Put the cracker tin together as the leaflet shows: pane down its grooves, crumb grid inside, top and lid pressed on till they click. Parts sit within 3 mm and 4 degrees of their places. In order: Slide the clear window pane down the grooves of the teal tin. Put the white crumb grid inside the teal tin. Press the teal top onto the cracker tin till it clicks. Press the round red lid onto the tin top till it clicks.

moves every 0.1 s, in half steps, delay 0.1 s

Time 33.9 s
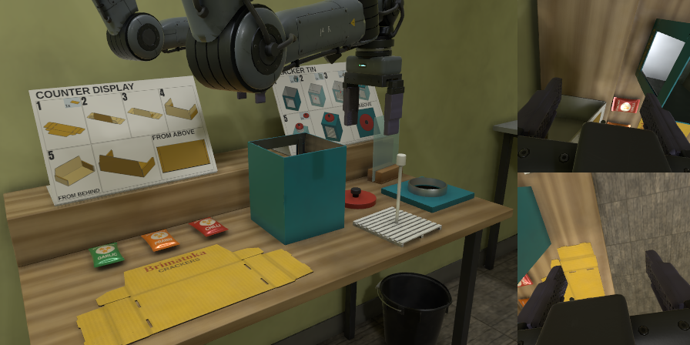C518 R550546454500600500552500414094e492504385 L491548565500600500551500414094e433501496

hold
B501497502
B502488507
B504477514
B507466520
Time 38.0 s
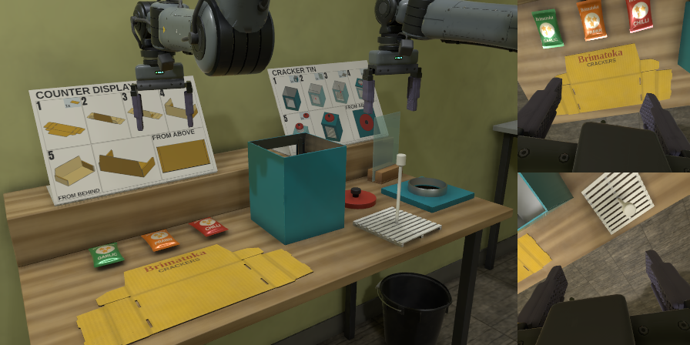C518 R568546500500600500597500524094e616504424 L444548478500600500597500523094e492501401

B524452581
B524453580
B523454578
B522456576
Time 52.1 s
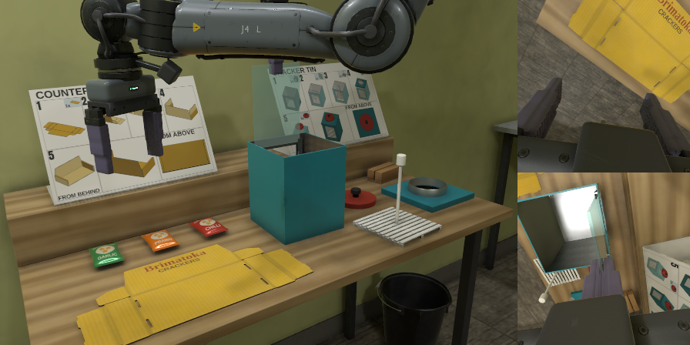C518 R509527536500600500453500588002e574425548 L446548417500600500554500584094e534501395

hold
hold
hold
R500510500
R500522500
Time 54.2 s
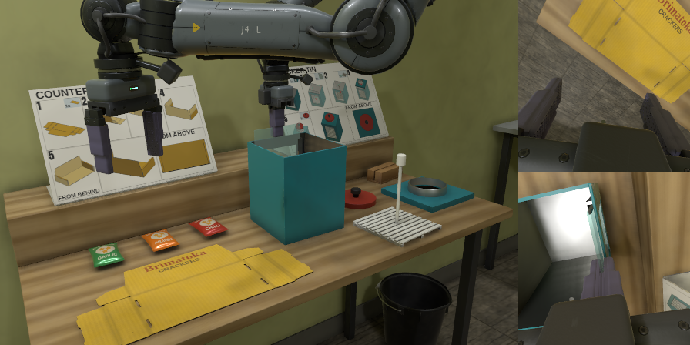C518 R509568536500600500453500588002e569454533 L446548417500600500554500584094e534501395

R500500500
hold
hold
hold
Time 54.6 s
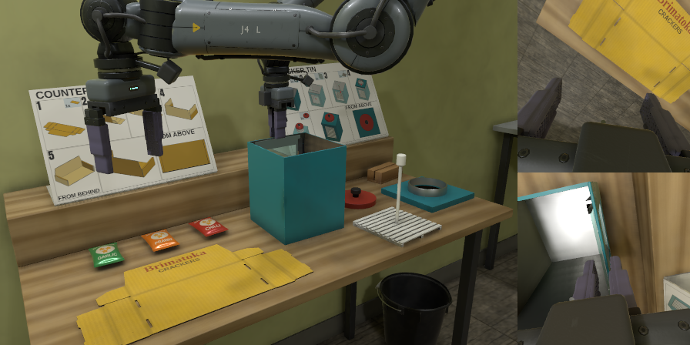C518 R509568536500600500453500588016e569454533 L446548417500600500554500584094e534501395

hold
R500488500
R502474499
R512456498e510456539
R528448489500500500533e518446553
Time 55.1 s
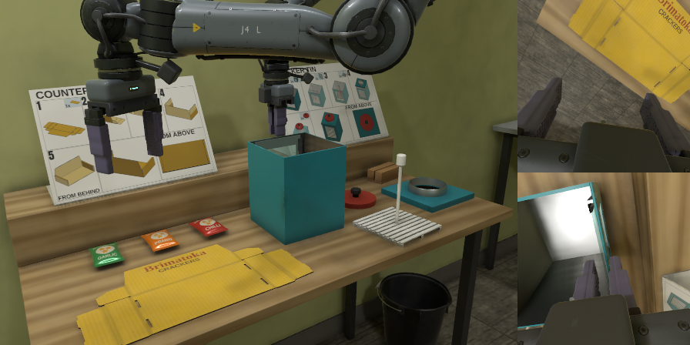C518 R509565536500600500453500588016e569451535 L446548417500600500554500584094e534501395

R555468481
R581498470
R593514464
R592518464e544498543
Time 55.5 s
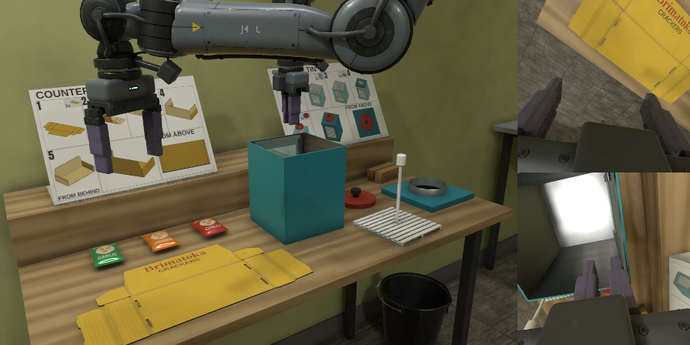C518 R523559531500600501453499588020e580443551 L446548417500600500554500584094e534501395

R592518466
R594518465
R594518465
R592518466e538512522
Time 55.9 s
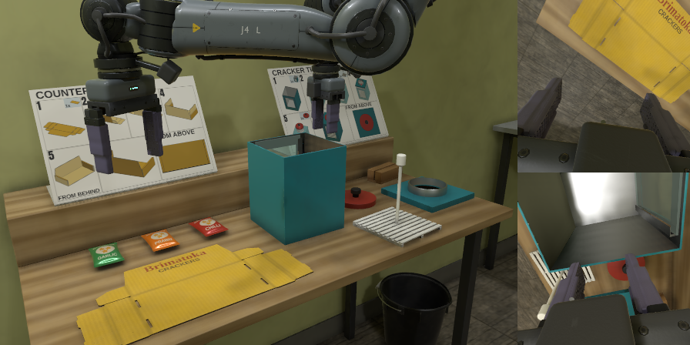C518 R541563525499600501453499588049e587444557 L446548417500600500554500584094e534501395

R592518466
R592518466e552534520
R594518465
R592518466
